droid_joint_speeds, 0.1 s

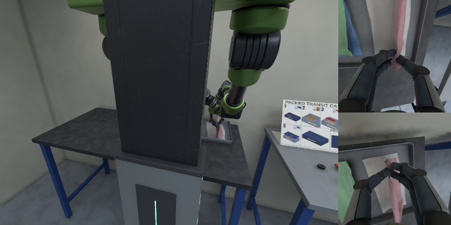R joints -1 36 67 28 -90 90, 727 -190 105, 22 -20 -95, -4 -98 20, 0, tips 0 -16 144, 12 0 145, -12 -3 145. L joints -34 20 88 38 -73 120, 533 -171 105, 16 -18 -97, -3 -98 18, 0, tips 0 9 146, 12 -5 147, -12 -5 147. Torso joints 696. Base. Camera -477 -129 577, 89 26 -38, 28 -96 1

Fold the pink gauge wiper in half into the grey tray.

[0.11, 0.00, 0.11, 0.03, -0.14, -0.04, 1.00, 0.000, 0.000, 0.000, 0.000, 0.000, 0.000, 0.000, 0.000, 0.000, -0.08, 0.08, 0.00, -0.06, -0.01, 0.12, 1.00, 0.000, 0.000, 0.000, 0.000, 0.000, 0.000, 0.000, 0.000, 0.000, 0.000, 0.000, 0.000, 0.00]
